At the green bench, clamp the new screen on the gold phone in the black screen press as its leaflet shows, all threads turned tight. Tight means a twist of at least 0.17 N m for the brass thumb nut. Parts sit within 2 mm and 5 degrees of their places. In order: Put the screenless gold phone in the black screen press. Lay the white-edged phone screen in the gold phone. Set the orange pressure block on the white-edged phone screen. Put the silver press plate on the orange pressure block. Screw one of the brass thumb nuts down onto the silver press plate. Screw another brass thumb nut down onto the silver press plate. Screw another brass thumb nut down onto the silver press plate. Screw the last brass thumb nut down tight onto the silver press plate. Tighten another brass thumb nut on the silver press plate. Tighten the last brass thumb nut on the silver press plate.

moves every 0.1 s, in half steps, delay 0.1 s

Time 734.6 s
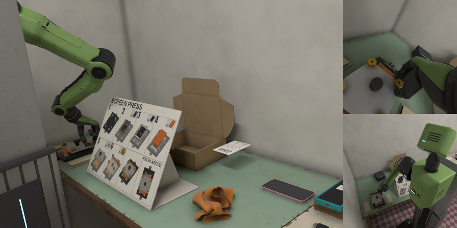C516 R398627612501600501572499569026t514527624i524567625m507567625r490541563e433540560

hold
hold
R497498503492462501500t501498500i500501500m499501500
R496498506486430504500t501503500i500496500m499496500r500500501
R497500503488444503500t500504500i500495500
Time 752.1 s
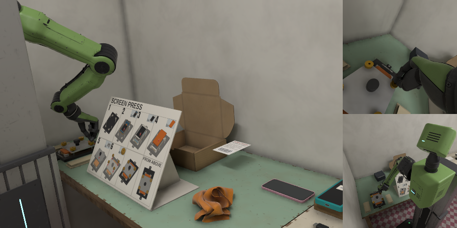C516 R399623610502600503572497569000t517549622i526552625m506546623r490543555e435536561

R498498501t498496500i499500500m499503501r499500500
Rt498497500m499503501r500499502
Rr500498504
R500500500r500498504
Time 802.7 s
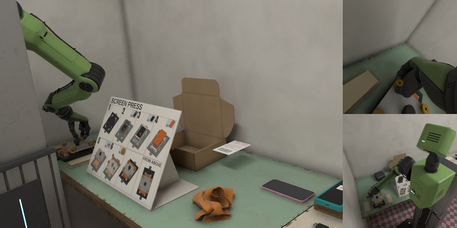C516 R382627632501600502564498577015t513532623i525560625m506564625r490543556e419552566

hold
hold
R503500497t505521492i498488496m500488495
R500500500t501508498i499495499m500496499
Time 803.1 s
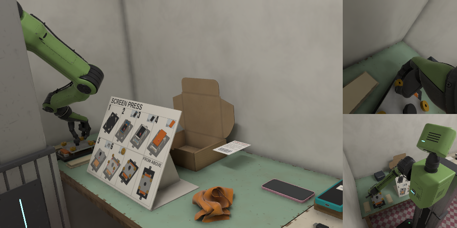C516 R382627632501600502568498574016t514533623i524562625m505563625r490543555e418553567

Rt499500500i500501500m500501500
R500500500t499498500i500502500m500502500
R500500500t500498500i500503500m500503500
Rt500497500i500503500m500504500
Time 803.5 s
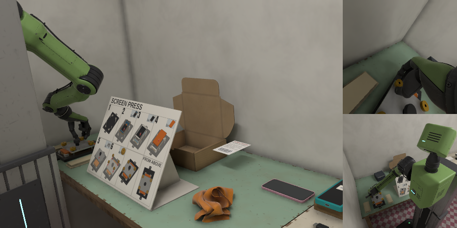C516 R382627632502600502568498573020t513530624i525564625m505565625r490543555e418553567

Rm500502500
hold
Rm500499500
hold
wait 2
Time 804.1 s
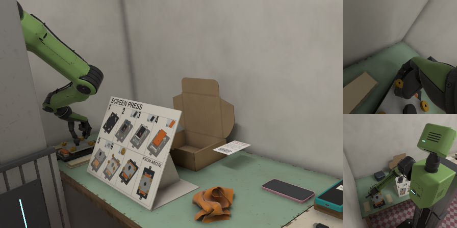C516 R382627632502600502568498573025t513527624i525567625m505567625r490543555e418553567

hold
R500498500500462500500
R500500500498422501500
R503500497498402501500t501499500i500501500m500501500r500499503
R500500496498402501500t501498500i499501500m501501500r500498506
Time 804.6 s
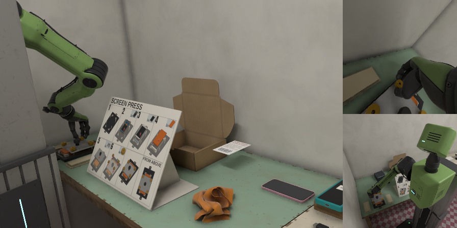C516 R382627632501600501531498595025t513527624i525567625m505567625r490543556e427544567

R498500496498402501500t501498500r500498507
R499500498500408500500t501503501i499495500m501496500r500499508
R499498498501440502500
R499500498501476502500t501505500i500494500m500495500
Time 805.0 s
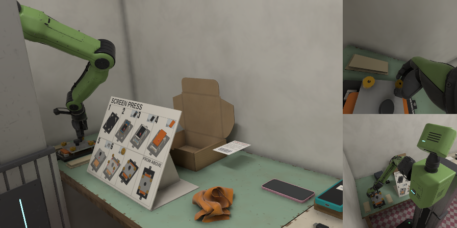C516 R382627632500600501473499596022t514528625i524564626m506565625r490540566e434531573

Rt501506500i500494500m501500500
Rt501501500i500494500m500500499
R500500500t501506498i499497498m500496498r500500499
R500500500500500500500t502517494i498492496m499489496r500500497
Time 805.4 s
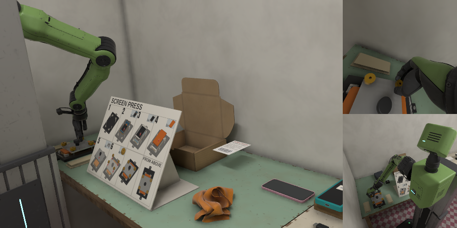C516 R382627631500600501471498596019t514529625i524561626m506566625r490541566e434531573

Rt503526490i498488495m499486495
Rt502521493i498490497m500489496r500500497
Rt502520493r500500497
R500498500500502500500m500489496
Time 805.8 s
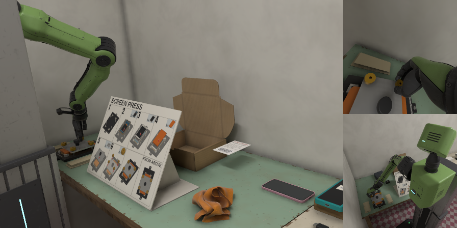C516 R382627631500600501471499596017t515531624i523561625m506564625r490541562e434531573

R500500500500514500500r500500497
R503500501500528500500
R504500500500536500500r500501497
R504500500500536500500
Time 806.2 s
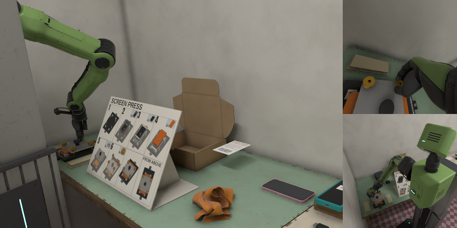C516 R382627631499600501483499599016t515532624i523560625m506564625r490541559e433532572

R506500499499536498500t502522492i499490496m499487495r500501498
R509500500499538498500t502525491i499490496m499486494r500501498
R511500500499538498500t503527489i498489496m499484493
R510500498500536500500t504527489r500501499
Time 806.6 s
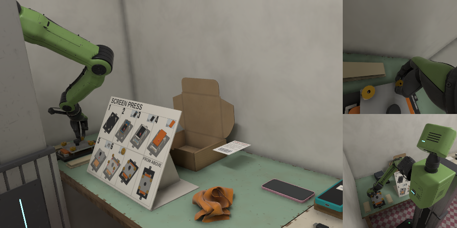C516 R382627632499600501511499599015t513532624i524558624m507565626r490542556e430539569

R510500498499524498500
Rt507527489m498482492
hold
hold
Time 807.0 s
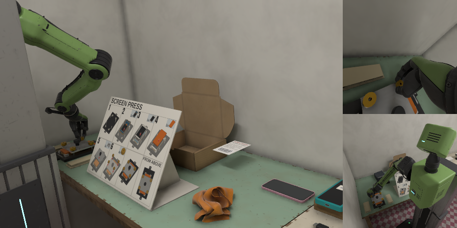C516 R382627632500600501521499598014t511532624i524557625m506565626r490543556e429541568

R506500499t504514496i498495498m501491497
R502500499t499500500i500499500m501501500
R502500499t499498500i500501500m501502500
Rt500498500i500502500m501503500
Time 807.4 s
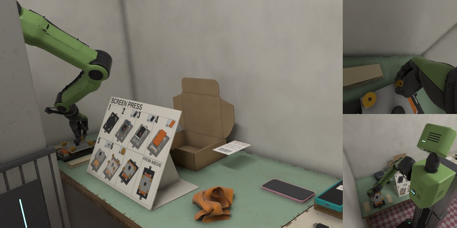C516 R382627632500600501521499598017t511531624i525559625m506567626r490543556e428542568

Rt500497500i499503500m501503500
R502502499500500500500t501496500i500507500m500504500r500499502
Rt502497500i500507499m500501499r500499505
Rt503498500i499506499m500498499r500499505
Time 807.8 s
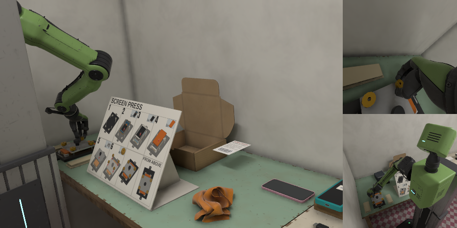C516 R382627632500600501522499598027t512527624i525566625m506571626r490542558e428542568

R500496500t503498500i499504500m500499499r500499506
R500484500502500499500t503497500i499502501r500499505
R498470496502502499500t501498501r500499504
R499458483503510501500
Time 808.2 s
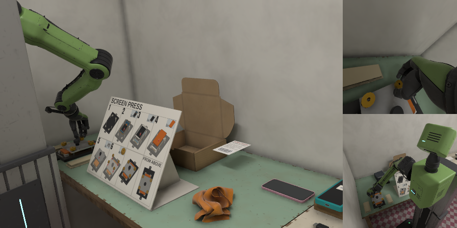C516 R382625632500600502522498598031t515524624i524570625m506569625r490541564e429541568

R499458468503520501500m500500501
R498472451498530501500t500501500
R498490437496540500500
R498498431494544501500
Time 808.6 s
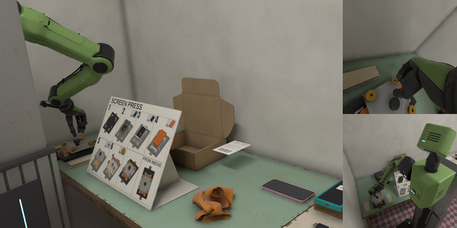C516 R382618624500600502537498593031t515524625i523570625m506570626r490540566e432536570

R497500429492546501500
R497502429493546503500
R498502431493544503500
R499508433493544503500
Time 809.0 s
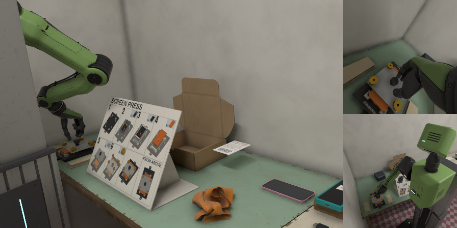C516 R381618610498600498565502576031t515524625i523570625m506569626r490540566e429545560

R500516436493540503500
R499524459495526502500
R500528485495510502500
R499528498
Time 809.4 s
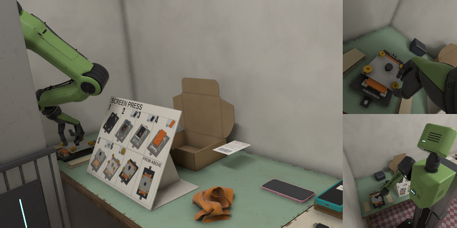C516 R381622599495600495581507558031t515524625i523570625m506569626r490540566e426551552

R499526503496500502500
R498520501
R500514500498500501500t500506500i500496500m500495500
Ri500495500m500494500
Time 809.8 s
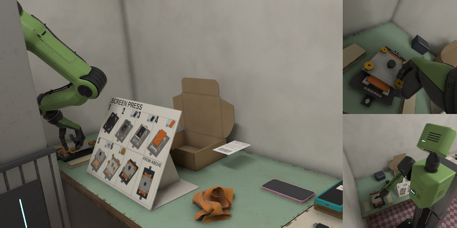C516 R381627599494600492581509558030t515525625i523569625m506569626r490540566e423554550

R500502500t500506500i500495500m500494500
Rt500501499i500499500m500499499
Rt500507498i500498499m500496498r500500499
Rt501514496i499495498m500493497r500500497
Rt501515495i499494498m500492497
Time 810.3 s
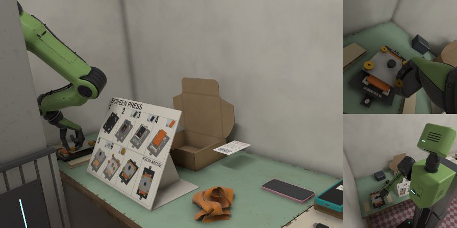C516 R381627599494600492581509558019t515531624i523564625m506565625r490540564e423554550

Rt501513496r500500497
Rr500500497
hold
Rr500501497
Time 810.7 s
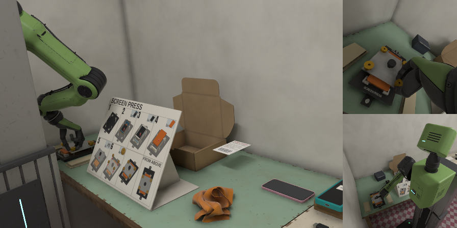C516 R381627599494600492581509558018t515531624i523564625m507564625r490540561e423554550

Rt501509497i500496499m499495498r500500498
Rt500503500i500499500m500498500r500500501
Rt500499500i500501500m500501500
Rt500498500i500502500m501502500
Rt500498500i500503500m500503500
Rm500502500
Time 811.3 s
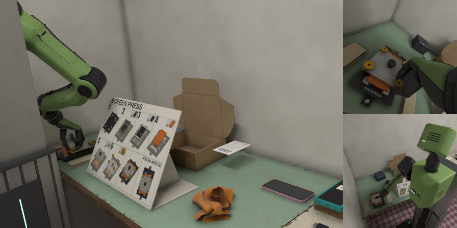C516 R381627599494600492581509558022t515529624i524566625m507566625r490541561e423554550

Rt500499500
hold
Ri500501500
hold
Rt500504500i500499501m500496500r500499505
Ri500498501m500495500
Rt500504500i500497501m500495500r500500504
Rt500499500i500495500m500500499
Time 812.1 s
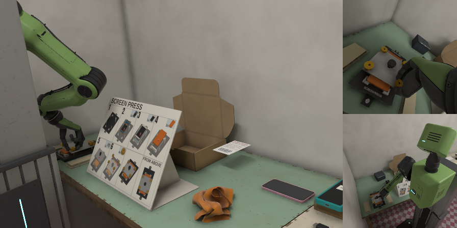C516 R381627599494600492581509558021t515530625i524566626m507566626r490540565e423554550

Ri500494500
Rt500502499i500498499m500498499
Rt501514496i499495498m499492498r500500499
Rt502524492i498490496m499488496r500500497
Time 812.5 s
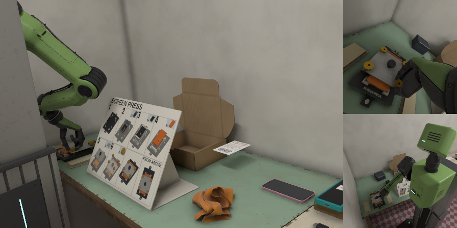C516 R381627599494600492581509558020t515529624i524564626m507565625r490540566e423554550

Rt503530488i498485495m499485494
Rr500500497
R500500500500502500500r500500497
R498500501502514499500
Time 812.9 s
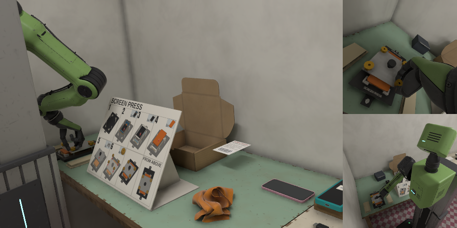C516 R381627599494600492581509558016t516532624i524563625m506563625r490540562e423554550

R497500499503526497500r500500497
R497500499505534496500
R497500499504536494500r500501497
R499500498504536494500
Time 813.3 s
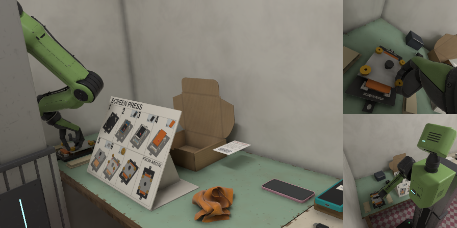C516 R381627599495600496591506542016t513532624i525562625m506563625r490540559e420557550

R498500496506536493500
R498500496506536493500t508528489m500485493r500501498
R498500496506534493500
R498500496504522494500
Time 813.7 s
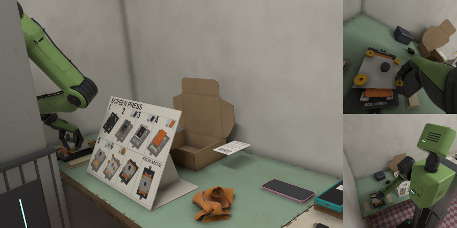C516 R381627600500600500598500518015t510533623i525561625m506565625r490542556e414561551

R499500498501510497500t511527489m499483492r500501500
hold
hold
Rt506514496i498493498m499491497
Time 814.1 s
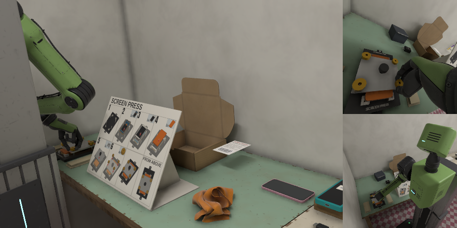C516 R381627599501600501599499512016t511533623i525562625m507565626r490543556e411563551

R500500500t499500500i500499500m500500501
Rt500499500i500501500m500501500r500499500
Rt500498500i500503500m500502500
Rt501497500i500504500m500503499
Rt501497500m500504500
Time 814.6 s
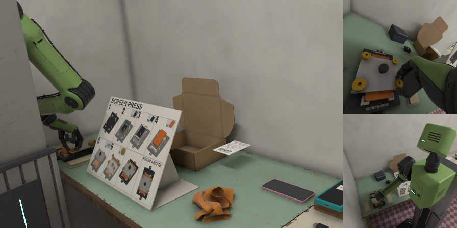C516 R381627599501600501599498511021t510531624i525565625m507568626r490542556e411563551

Rm500502500
Rt502497500i499501500m500499500r500499504
R500500500498494501500t503497501i499502500r500498506
R503500501492460508500t503498501i499501500r500498506
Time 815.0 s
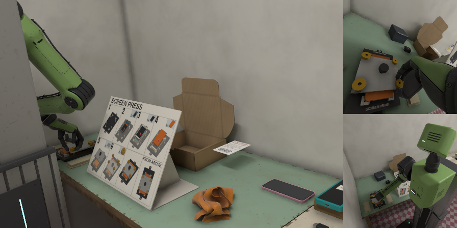C516 R381627599501600501599498511026t511527624i525567626m507569626r490541558e411563551

R504500500489424514500t503499501i499501500r500500505
R504498500488402516500r500500504
R500500500490404513500t501505500i500495500m500495500r500500503
R498502501495438509500t501506500i500495500m500494500
